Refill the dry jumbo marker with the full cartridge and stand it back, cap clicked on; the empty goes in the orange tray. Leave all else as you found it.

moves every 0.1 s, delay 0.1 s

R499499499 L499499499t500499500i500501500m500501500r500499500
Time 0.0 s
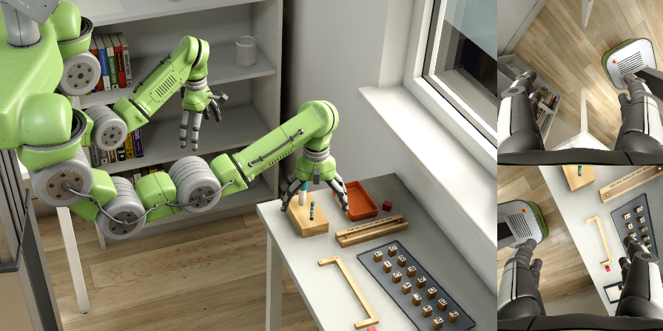C538 R538785579503600504600497497126t518426647i518574647m482574647r482426647e469744546 L464795669504600500460502408126t518574647i518426647m482426647r482574647e404762625

R498499499500499500500t500506500i500494500m500494500r500506500 L499501498501502501500t500494500i500506500m500506500r500494500
R498500499500498499500t500512500i500489500m500489500r500511500 L500503497503505502500t500488500i500512500m500512500r500488500
R497501498500495498500i500489500m500489500r500511500 L503508495506512503500t500488500i500512500m500512500r500488500
R496501498500492498500t500509499i500489499m500489499r500511499 L506512493509521506500t500491500i500511500m500511500r500489500
R495501498500488498500t500506500i500489500m500489500r500511500 L510516491513530508500t500494500i500511500m500511500r500489500
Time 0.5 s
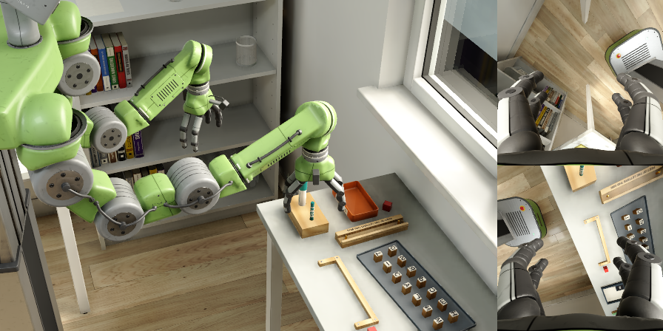C538 R538786579504600504600496502109t518438647i518563647m482563647r482437647e468745546 L465797668501600506449505414107t518562647i518438647m482438647r482562647e405763625

R494501498500485497500t500506500i500489500m500489500r500511500 L516518489518538510500t500495500i500511500m500511500r500489500
R493502497500482497500t500506500i500488500m500488500r500512500 L523518487521545510500t500495500i500511500m500511500r500489500
R492502497500481496500t500506500i500489500m500489500r500511500 L529516485523549510500t500494500i500511500m500511500r500489500e496514488
R492502497500481496500t500507500i500489500m500489500r500511500 L534513483524551509500t500493500i500511500m500511500r500489500e492511489
R491501497499481496500t500508500i500488500m500488500r500512500 L537510481525552509500t500492500i500511500m500511500r500489500e491512490
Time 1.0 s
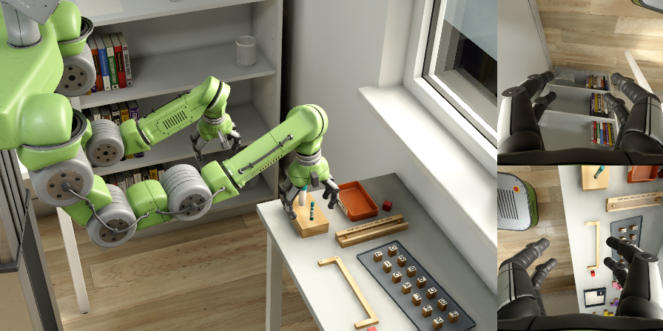C538 R535787579508599506595490531083t518447647i518546647m482546647r482454647e464749544 L476806663500591541404511476083t518553647i518454647m482454647r482546647e404770620

R491501496499480496500t500509500i500488500m500488500r500512500 L540506478525552508500t500491500i500512500m500512500r500488500
R491501496499480496500t500509500i500488500m500488500r500512500 L541504475525551508500t500491500i500512500m500512500r500488500
R491500496499481496500t500509500i500488500m500488500r500512500 L541502473526550508500t500491500i500512500m500512500r500488500
R490500496499481496500t500510500i500495500m500495500r500505500 L539501471527549508500t500490500i500512500m500512500r500488500
R490500496499480496500t500512500i500495500m500495500r500505500 L537499470529547508500t500488500i500506500m500506500r500494500
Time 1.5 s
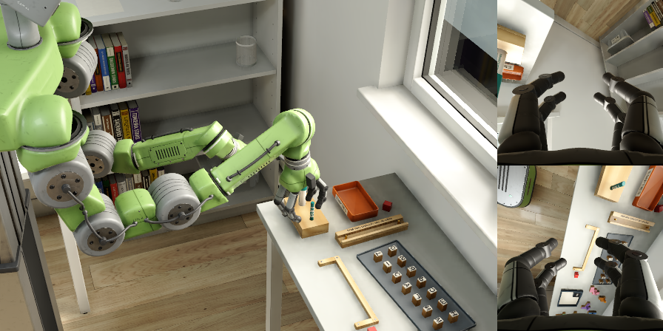C538 R531788577513599508577485561053t518460647i518529647m482529647r482471647e458753542 L498808651536569562422485561053t518540647i518470647m482470647r482530647e400776616

R490500496499480497500t500512500 L534498469530546507500t500488500i500505500m500505500r500495500
R489500496499481496500t500504499i500490498m500490498r500510498 L531498470532544507500t500488500e486503501
R489499496499481496500t500516495i500473490m500473490r500527490 L527498471534542507500t500490497i500517495m500517495r500483495
R489499495498481496500t500503499i500496499m500496499r500504499 L523498473535539506500t500498500i500501500m500501500r500499500
R489499495498481496500t500501501i500507502m500507502r500493502 L519499474537537505500t500499500
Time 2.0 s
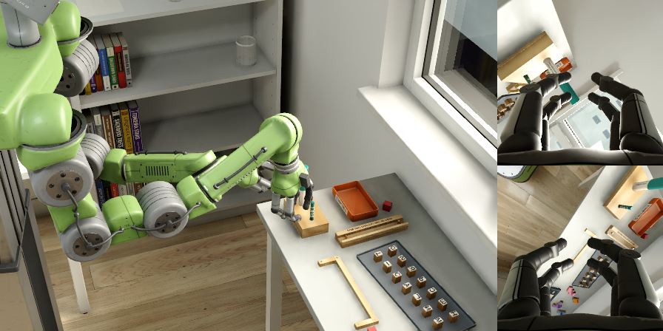C538 R526787575517598512550481585020t518477644i518513643m482513643r482487643e451756539 L516807635574544550487435575023t518522646i518483645m482483645r482517645e394779616

R488499496498481496500 L514499476538535503500i500493502m500493502r500507502
R487499496499480496500 L510499477539533502500
R487499495499480496500e486502492 L506500479539530500500
R487499495498481495500e486501492 L502502479540528498500
R487499495498481495500e485501493 L497503479540527496500
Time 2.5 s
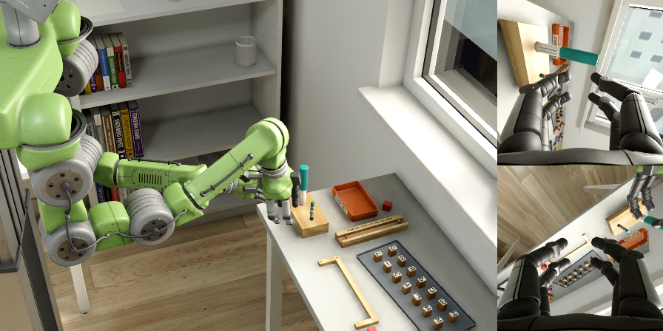C538 R520787573520597516516481597035t518474647i518525647m482525647r482475647e444758535 L524806622595522522520403513029t518523647i518478647m482478647r482522647e389780617

R486499495498481496500 L493505479539526495500
R485498494498481496500 L489505477538525493500
R485498495497481495500 L486506475537524491500
R485499495497481495500e488508494 L481509473536523490500e492521499
R485499495497481496500 L476509472534523488500
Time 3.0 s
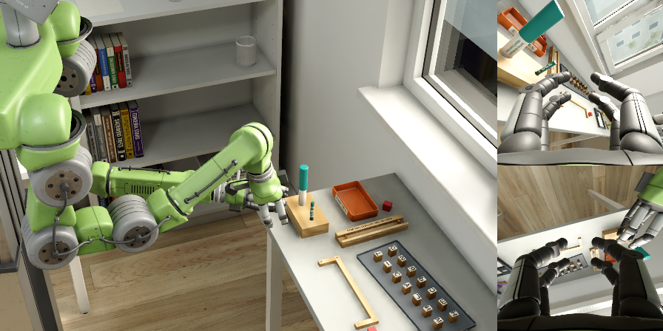C538 R513787571522596519480486597035t518474647i518525647m482525647r482475647e436759531 L519809608599507487499418442029t518523647i518478647m482478647r482522647e382788617

R485499495498481496500 L471510470532523486500
R484498495498481495500 L467511468530523485500
R484497495497482495500 L463513468527522485500
R484497495497483496500 L461513469524522485500
R486498496497485496500 L462513473520520486500
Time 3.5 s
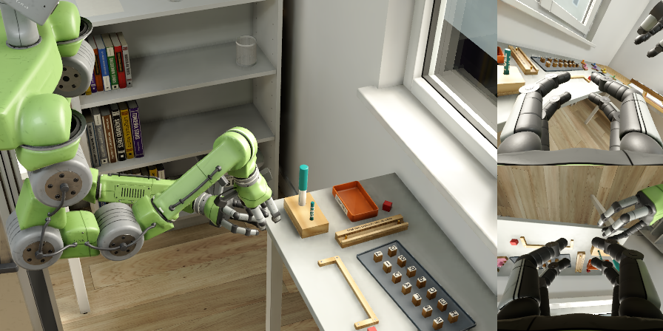C538 R506786568524595522448493585035t518474647i518525647m482525647r482475647e428761528 L502815591587501452455464418029t518523647i518478647m482478647r482522647e375791615

R488498497498487496500 L465512477516518487500
R490498497498489497500 L470510481513515489500
R492498497498491498500 L475508485510512491500
R494499498499494499500 L482505490507508493500
R496499499499496499500 L488503494504505496500
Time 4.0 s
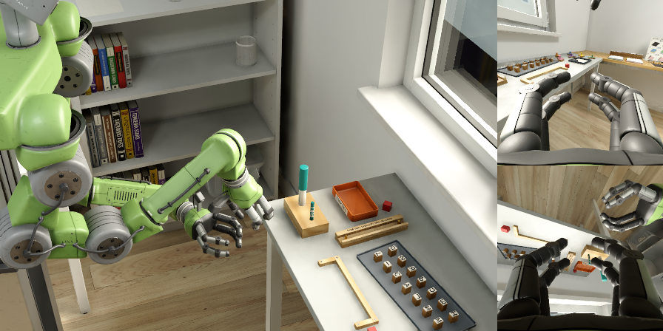C538 R501785567524594524432499573035t518474647i518525647m482525647r482475647e423761525 L486821580571500430430496429029t518523647i518478647m482478647r482522647e371791613

L494501496502503498500
hold
hold
hold
hold
hold
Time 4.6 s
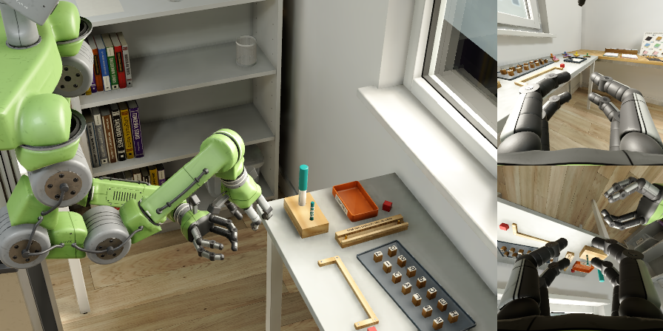C538 R500785567524594524430500571035t518474647i518525647m482525647r482475647e422761525 L484822578569500427427500431029t518523647i518478647m482478647r482522647e370791613

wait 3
Re506515502 Le499503500
R498499500e507515503 L498499500e499502500
Le500501500
hold
hold
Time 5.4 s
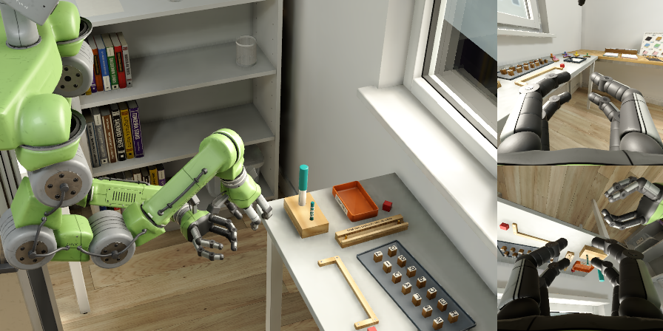C538 R500785567524594524430500571035t518474647i518525647m482525647r482475647e424765526 L483822578569500427427500431029t518523647i518478647m482478647r482522647e370792613

hold
B503502502
B510508505
R500500500 B521516511
B531524516
B540531521
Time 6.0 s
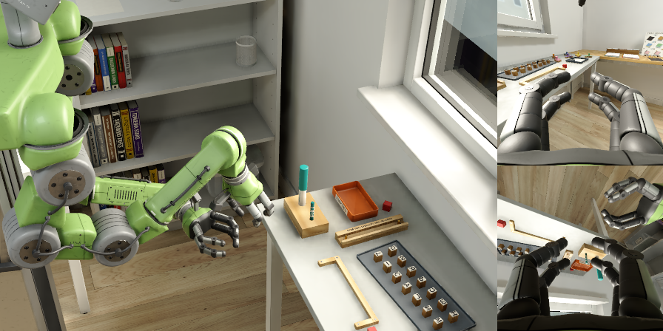C538 R502784571524594525429500570035t518474647i518525647m482525647r482475647e428765530 L486821582570500429429501430029t518523647i518478647m482478647r482522647e373792616

B546537524
B551540527
B552541528
B552541528
B549539526
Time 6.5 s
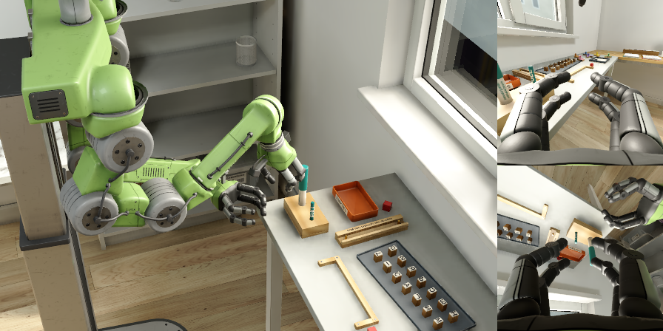C538 R523785605522594526423500564035t518474647i518525647m482525647r482475647e451765557 L505822615576500435435500424029t518523647i518478647m482478647r482522647e389792638

B545535524
B537530520
B529523515
B519515510
B509506505
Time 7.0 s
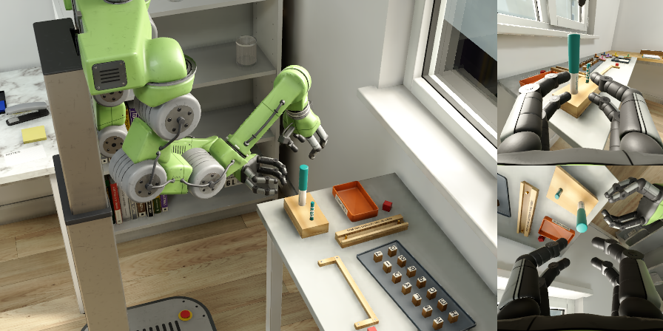C538 R538785638519594527418500557035t518474647i518525647m482525647r482475647e469765583 L519822646581500441441499419029t518523647i518478647m482478647r482522647e401792658

hold
hold
hold
hold
hold
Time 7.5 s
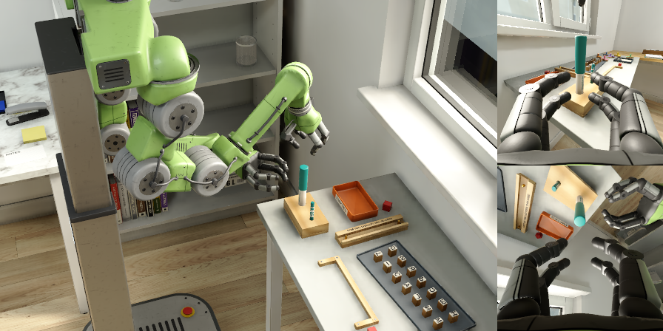C538 R538784639519594528418500557035t518474647i518525647m482525647r482475647e471765585 L520821647581500442442500419029t518523647i518478647m482478647r482522647e402792660

hold
hold
hold
hold
R499502499 L501501497
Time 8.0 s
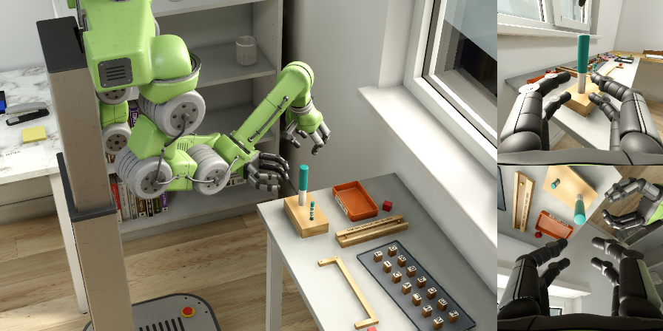C538 R539785640519594528418500557035t518474647i518525647m482525647r482475647e472765585 L520822649581500442442500419029t518523647i518478647m482478647r482522647e402792661

R499505500 L505503496
R499510500 L510506492
R499515500 L513508489
R499519500 L515510486
R498520500501499500500 L517510485
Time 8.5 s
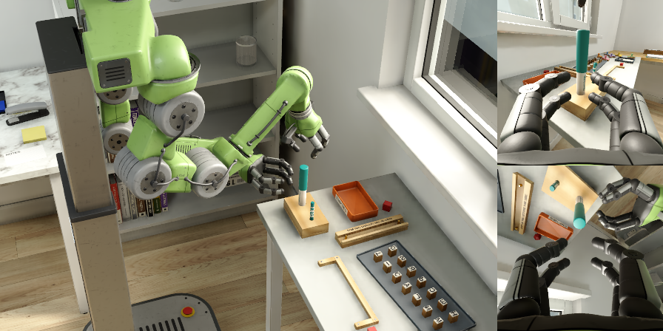C538 R538789640519594528418500557035t518474647i518525647m482525647r482475647e471767585 L524824645581500442442500419029t518523647i518478647m482478647r482522647e405793663

R498518500 L517507486
R498516499 L515505487
R498514500 L512503490
R499512500 L510502492
R499511500 L507501494
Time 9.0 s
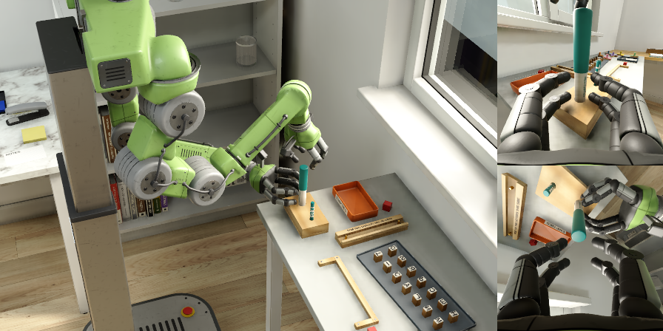C538 R538798640519594529417499556035t518474647i518525647m482525647r482475647e468772583 L532828639581500442442500419029t518523647i518478647m482478647r482522647e412795667

R499511499 L504501496
R499510499
R499508499
R499505500
R499503500
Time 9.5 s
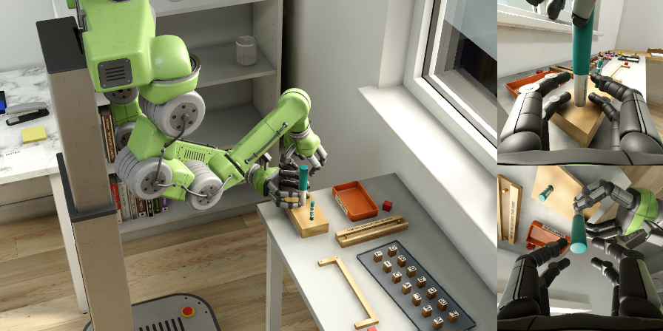C538 R538804640519594529417499556035t518474647i518525647m482525647r482475647e467775582 L535828637581500442442500419029t518523647i518478647m482478647r482522647e414795668

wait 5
L499499499
Lt500497500i500503500m500503500r500497500
L498499499t500495500i500505500m500505500r500495500
Li500505500m500505500r500495500
Lt500495500i500505500m500505500r500495500
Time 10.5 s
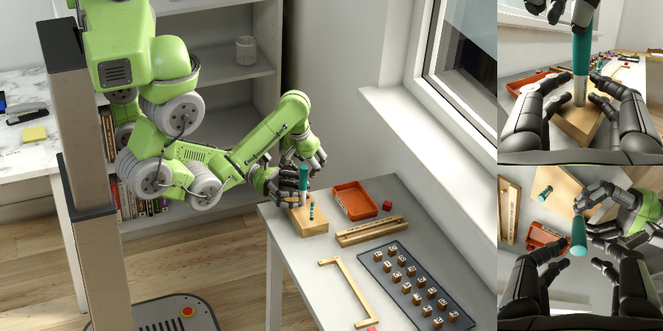C538 R538805640519594529417499556035t518474647i518525647m482525647r482475647e467775582 L535828637581500442442500419025t518520647i518480647m482480647r482520647e414795668

Lt500495500i500505500m500505500r500495500
Lt500495500i500505500m500505500r500495500
Lt500493497i500511496m500511496r500490496
Lt500480490i500530484m500530484r500470484
Lt500468480i500545468m500545468r500455468
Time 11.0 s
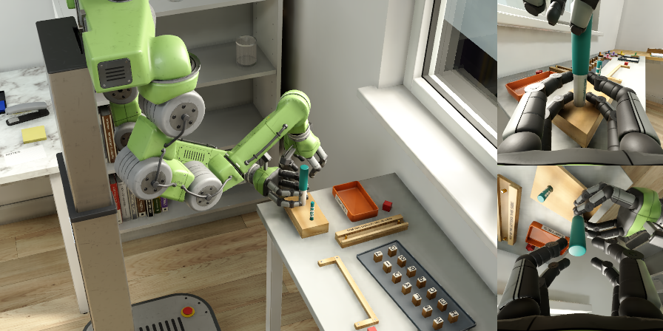C538 R538805640519594529417500556035t518474647i518525647m482525647r482475647e467775582 L535828637581500442442500419016t518516647i518484647m482484647r482516647e414795668

Lt500465476i500547463m500547463r500452462
Lt500466478i500546465m500546465r500453464
hold
hold
R499500498
R498500497
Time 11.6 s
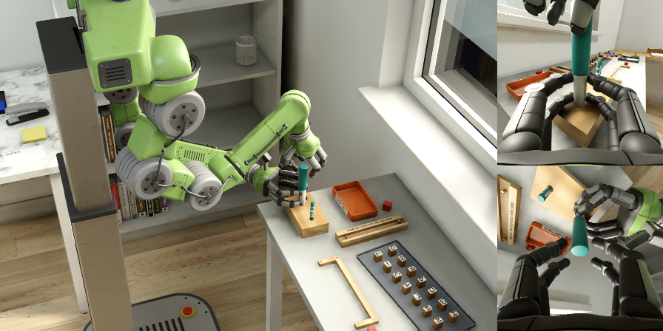C538 R538805640519594529417500556035t518474647i518525647m482525647r482475647e467775582 L535828637581500442442500419012t518514645i518486645m482486645r482514646e414795668

hold
hold
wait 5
Rt500505500i500495500m500495500r500505500
hold
Rt500502500i500498500m500498500r500502500
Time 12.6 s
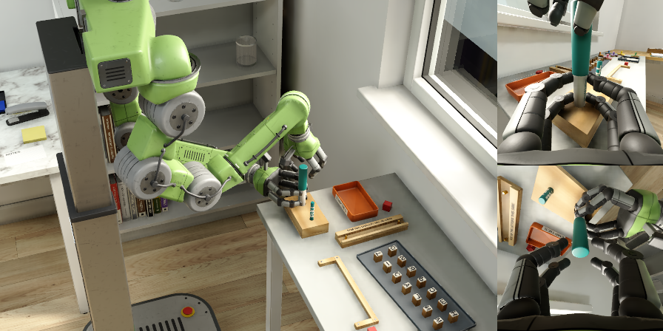C538 R538805639519594529417500556032t518476647i518524647m482524647r482476647e467775582 L535828637581500442442500419012t518514645i518486645m482486645r482514646e414795668

Rt500509497i500486496m500486496r500514496
Rt500502500i500498500m500498500r500502500
Rt500504500i500496500m500496500r500504500
Rt500497501i500502501m500499502r500501502
Rm500497501r500503501
Rm500496500r500504500
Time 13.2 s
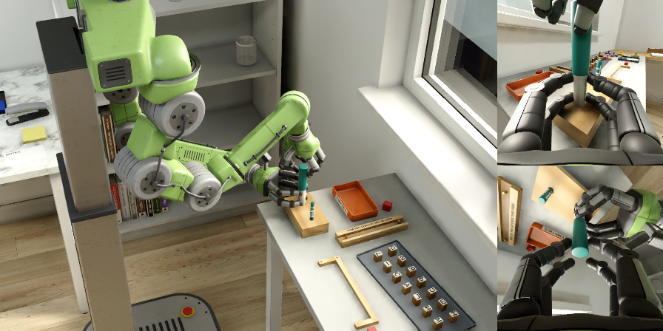C538 R538805639519594529417500556022t518481646i518519647m482517646r482483646e467775582 L535828637581500442442500419012t518514645i518486645m482486645r482514646e414795668

Ri500501500m500495500r500505500
Rm500495500r500505500
Rm500495500r500505500
Rm500495500r500505500
Rm500494500r500506500
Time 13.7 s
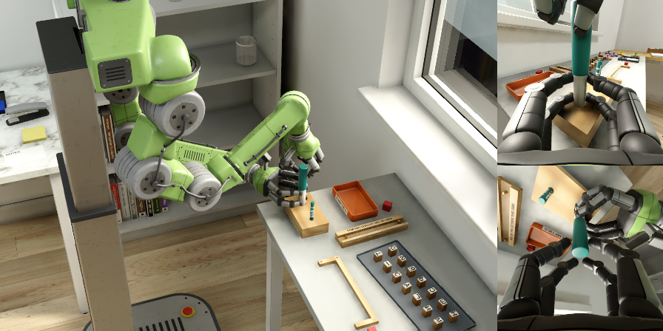C538 R538805639519594529417500556026t518478647i518521647m482510647r482490647e467775582 L535828637581500442442500419012t518514645i518486645m482486645r482514646e414795668

Rt500506498i500490497m500491496r500509496
Rt500522491i500469486m500472483r500528483
Rt500504500i500499500m500497499r500503499
Rt500506498i500489496m500488494r500512494
Rt500520491i500470484m500470481r500530481
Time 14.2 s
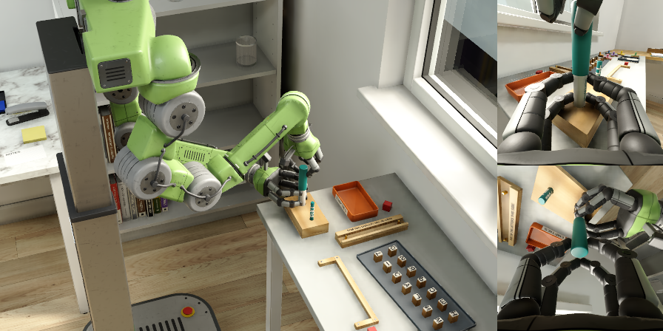C538 R538805639519594529417499556020t518482646i518518646m482506646r482494646e467775582 L535828637581500442442500419012t518514645i518486645m482486645r482514646e414795668

Rt500532481i500453467m500455462r500545462
R499499500t500534479i500452465m500454459r500546459 L499500500
R499498500
R499496500 L499502500
R499494499 L499503500
R499491499 L499504500
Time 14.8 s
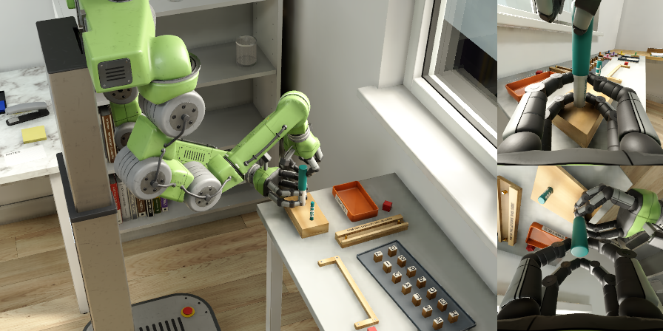C538 R538805640519594529417499556016t518484645i518516645m482504645r482496645e467775582 L535828637581500442442500419012t518514645i518486645m482486645r482514646e414795668

R499489499 L499505500
R499486499 L498504500
R499487499t500528485i500459473m500459468r500541468 L498502500
R500482500t500522490i500465481m500466477r500534477 L498501500
R500476500t500516494i500474488m500473484r500527484 L498500500
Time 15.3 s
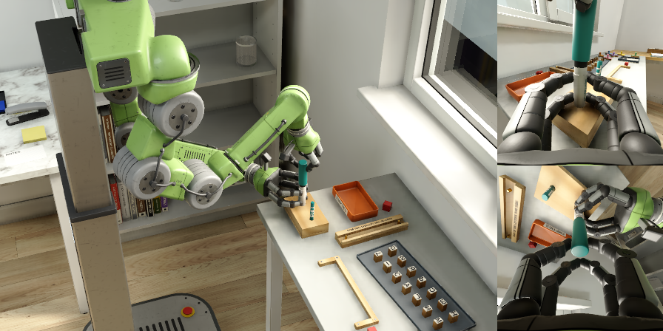C538 R537800639519594529417500556016t518484645i518516645m482504645r482496645e468773583 L535828637581500442442500419012t519514645i518486645m482486645r482514646e415795668

R499473500t500514494i500476489m500476486r500525486
R499473500t500515494m500475486
R499478500 L499499499
R499484500
R499491500
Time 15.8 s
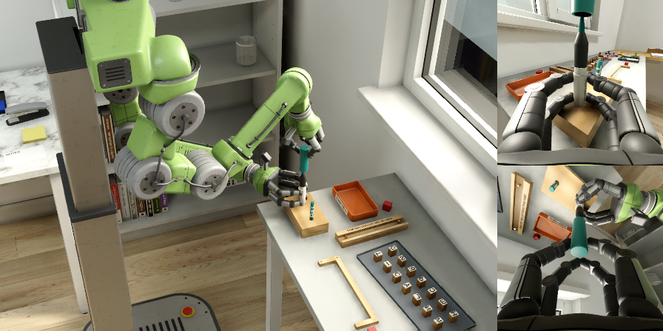C538 R538787639519594529417500556017t518482646i518516646m482505646r482495646e471768585 L535828637581500442442500419012t519514645i518486645m482486645r482514646e414795668

L499500500
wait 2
Ri500478490m500476486r500524486
Rt500514495i500480492m500478488r500522488
Rt500512495i500482493m500480489r500520489e501506501
R499500498500501500500i500483493m500481490r500519490e503508502 Le501500500
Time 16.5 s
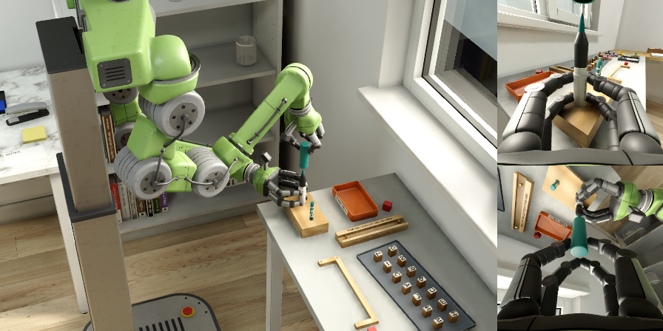C538 R538785640519594529417500556018t518482646i518516646m482505646r482495646e471766585 L535828637581500442442500419012t518514645i518486645m482486645r482514646e414795668

R500500492500504500500t500511495e501506499
R502501484499508500500t500511496i500484494m500482491r500518491e497502495
R504502470498515501500e493500491
R506502457498522502500i500485494m500483491r500517491e490501488
R507503448498527502500i500483493m500481490r500519490e488502487
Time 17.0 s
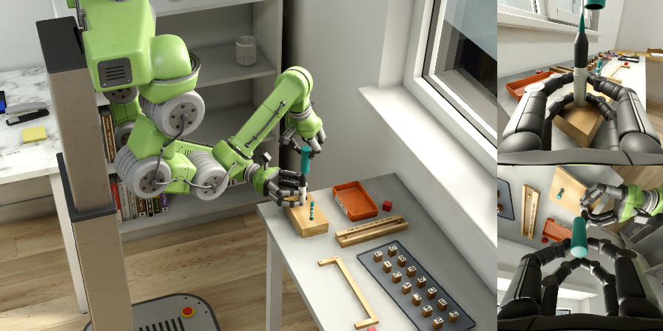C538 R539786633521594525424500565018t518482646i518516646m482505646r482495646e470768583 L535828637581500442442500419012t518514645i518486645m482486645r482514646e414795668

R507504445498528501500t500514494i500480491m500478487r500522487e487503488
R507506444498528500500t500517493i500477489m500475485r500525485e486504489
R507508445499527499500t500519491i500474487m500472482r500528482
R506515446499524499500t500521490i500471485m500469480r500531480
R505521449499521499500t500523489i500468483m500467477r500533477
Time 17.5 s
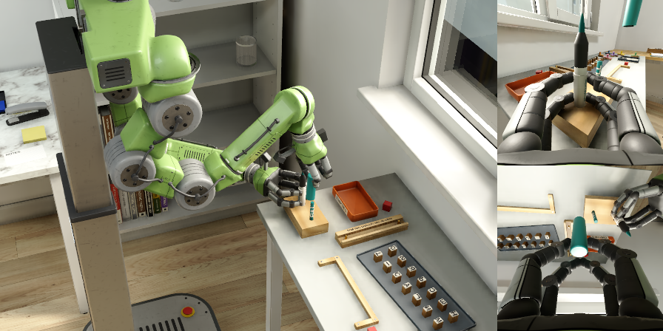C538 R543789605529595512463500593017t518482646i518516646m482505646r482495646e463771577 L535828637581500442442500419012t518514645i518486645m482486645r482514646e414795668

R505526451499518499500
R505529454500516498500 Lt500466478i500546467m500546467r500453463
R504532462500513498500t500519491i500471485m500470481r500530481
R502535471500510498500t500521490i500469484m500468479r500532479
R501539483499506499500t500522490i500468483m500467478r500533478
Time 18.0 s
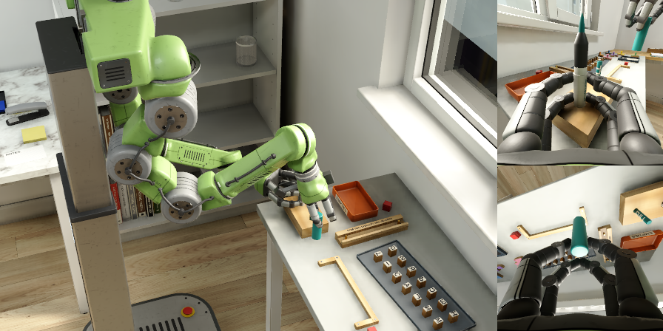C538 R546802581533594502493500600017t518483645i518516646m482505646r482495646e457779575 L535828637581500442442500419012t519514645i518486645m482486645r482514646e414795668

R500542493
R499541499
R499537500
R499528500
R499519500
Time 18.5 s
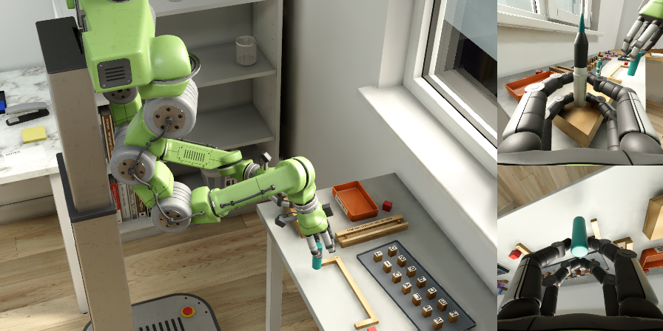C538 R546823576534594500498501600017t518483645i518516646m482505646r482495646e451786575 L535828637581500442442500419012t519514645i518486645m482486645r482514646e414795668

R499510500t500519491i499471485m500470481r500530481
R499505500t500513495i499480492m500478488r500522488
Rt500509497i499486495m500484492r500516492
R499501500t500507497i499489496m500488494r500512494
Rt500503499i500496499m500495498r500505498
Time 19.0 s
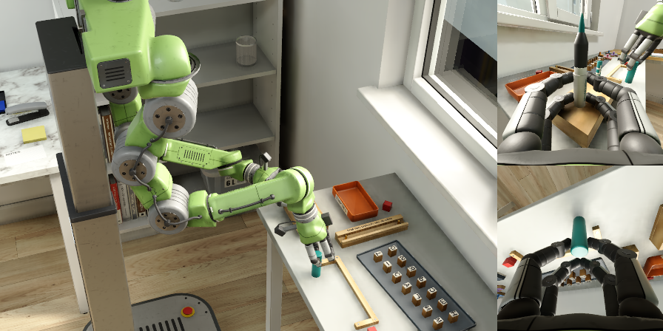C538 R546828576534594500498501600018t518483646i518516646m482505646r482495646e450787575 L535828637581500442442500419012t519514645i518486645m482486645r482514646e414795668

Rt500500499i500501500m500500499r500500499
Rm500501500r500499500
Rt500499500i500501500m500501500r500499500
Rt500498500i500502500m500502500r500498500
Rt500494501i500506500m500506500r500494500
Rt500488501i500511500m500516500r500484500
Rt500491501i500508500m500517500r500483500
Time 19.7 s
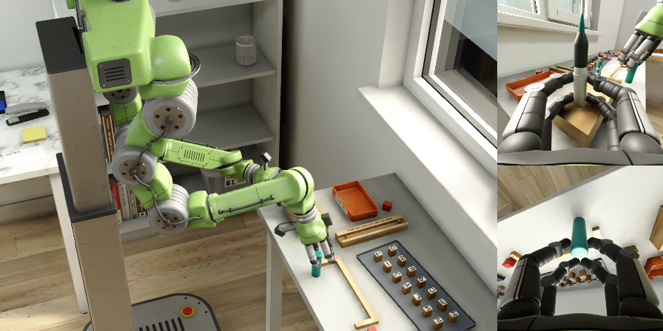C538 R546829576534594500498501600025t518479646i518520646m482509646r482491646e450787575 L535828637581500442442500419012t519514645i518486645m482486645r482514646e414795668

Rt500496500i500503500
Rt500502500
Rt500504500
hold
hold
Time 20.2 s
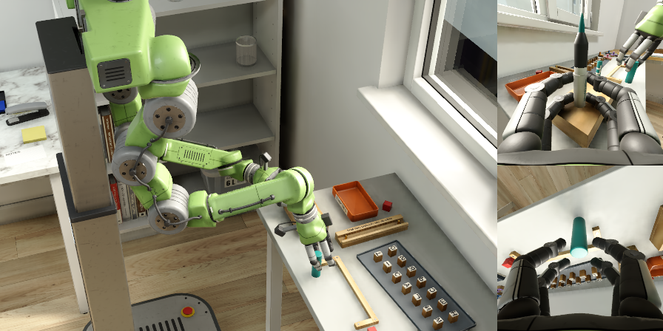C538 R546829576534594500498501600038t518472646i518526646m482525647r482475647e450787575 L535828637581500442442500419012t519514645i518486645m482486645r482514646e414795668

hold
R499494500
R499488501
R499479503500499500500
R499471508499497501500t500502500i500498500m500497500r500503500
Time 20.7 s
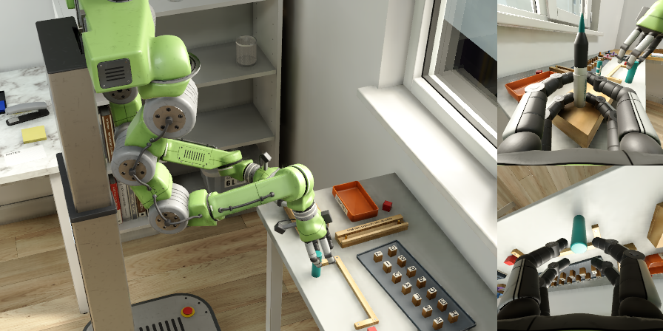C538 R546826576534594500498501600036t518474646i518526646m482526647r482474647e450787575 L535828637581500442442500419012t519514645i518486645m482486645r482514646e414795668

R499465516498494502500i500497499m500496499r500504499
R498463525497490504500t500510497i500486496m500485495r500515495
R496463534496487506500t500502500i500497500m500498500r500502500
R495465541495484507500t500508498i500489498m500489497r500511497
R495468545495482507500t500497502i500504503m500506503r500494503
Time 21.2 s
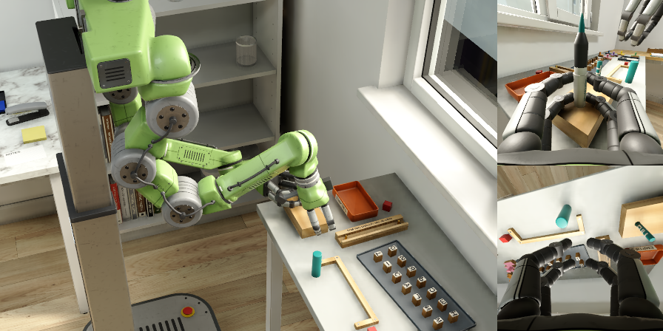C538 R545808588528596500482505598022t518480645i518518645m482517645r482483645e458782575 L535828637581500442442500419012t519514645i518486645m482486645r482514646e414795668

R495473547496480507500i500504502
R494481549496478508500
R493488552496476509500
R492495555497475510500m500501500r500499500
R492499555498474510500
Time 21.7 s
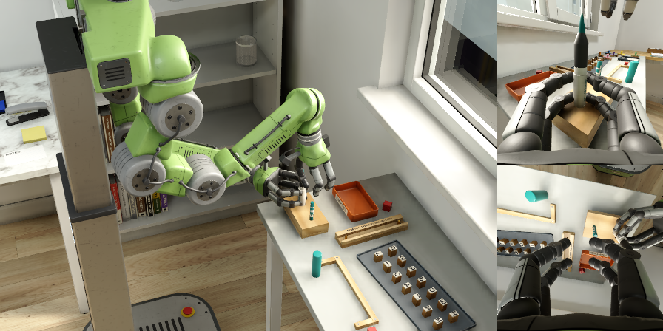C538 R542797614514599499446508583028t518478647i518522647m482522647r482478647e470769581 L535828637581500442442500419012t519514645i518486645m482486645r482514646e414795668

R492503552499476509500
R493507547499480507500
R494514536500487505500e511496516
R496519524501493503500e505502510
R497523513e501509504
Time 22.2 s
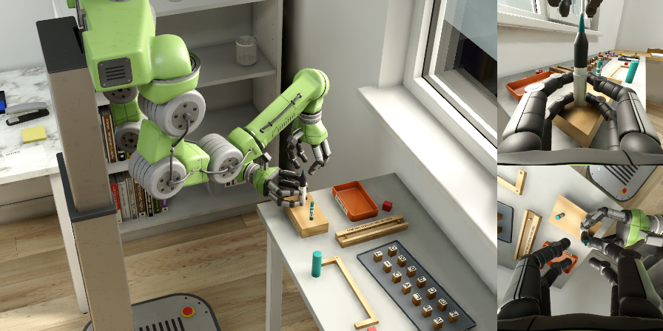C538 R538802637501600499420501560028t518478647i518522647m482522647r482478647e479762593 L535828637581500442442500419012t519514645i518486645m482486645r482514646e414795668

R499525505
R499522501
R500517500
R500511499
R500506499
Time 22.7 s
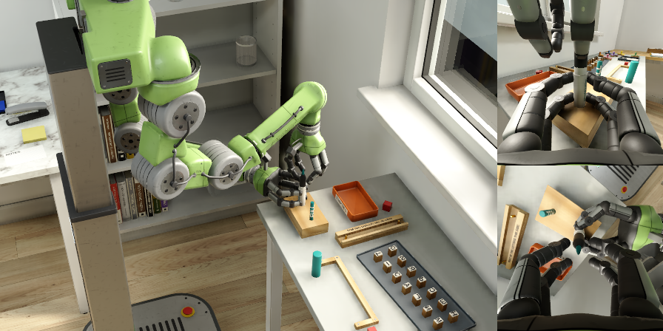C538 R538812640500600500420500559028t518478647i518522647m482522647r482478647e479767593 L535828637581500442442500419012t519514645i518486645m482486645r482514646e414795668

hold
hold
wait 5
Rt500502500i500498500m500498500r500502500 Lt500467478i500544469m500544469r500454464
Rt500509497i500487496m500488496r500513496 Lt500468480i500543471m500543471r500455466
Rt500503500i500498500m500498500r500502500
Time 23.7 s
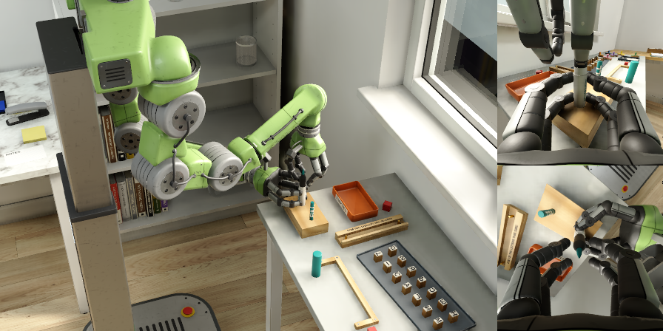C538 R538813640500600500420500559026t518479647i518521647m482521647r482479647e479769593 L535828637581500442442500419012t519514645i518486645m482486645r482514646e414795668

Rt500506498i500492497m500492497r500508497 Lt500469481i500542472m500542472r500456467
Rt500514495i500481492m500481492r500518492 Li500542473m500542473r500457468
Rt500519492i500474488m500474488r500526488 Lt500470481m500541473
Rt500526486i500465479m500469481r500531481 Li500541473
R500499500t500528484i500462476m500472481r500528481
